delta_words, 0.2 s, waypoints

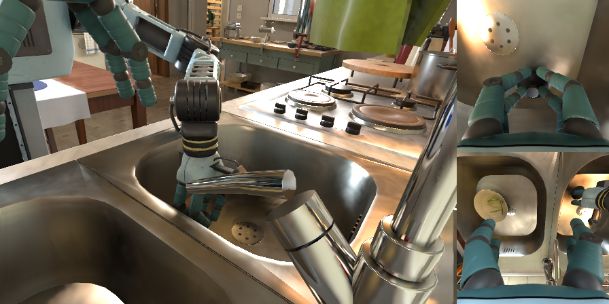R -131 79 237, 0 100 0, 60 0 80, 112, tips 19 -66 131, 19 66 131, -19 66 131, -19 -66 131. L -22 347 419, 7 100 -5, -60 0 -80, 6, tips 19 13 130, 19 -10 129, -19 -17 131, -19 17 131. Camera 1113, 3 45 89, 100 -7 0

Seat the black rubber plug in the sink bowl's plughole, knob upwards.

R right 0 tipaway 0 L right 40 up 10 near 2 tipleft 1 close 6t500494497i500508496m500516493r500484493
